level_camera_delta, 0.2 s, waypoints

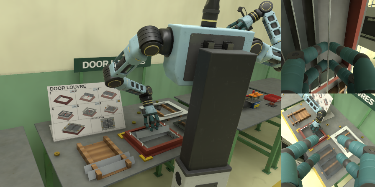R 504 69 1258, -76 65 0, 1 1 100, 30, tips 19 -23 131, 19 23 131, -19 23 131, -19 -23 131. L 127 621 1095, 28 82 -50, 47 -57 -67, 0, tips 18 8 130, 19 -6 131, -19 -7 131, -19 7 131. Base. Camera 685, 3 35 94, 100 -9 0

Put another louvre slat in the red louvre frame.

R500500500500500500501t500500500i500501501m500501501r500499501 L504508496502498498500t500496499i500508496m500509496r500492497 B500500500
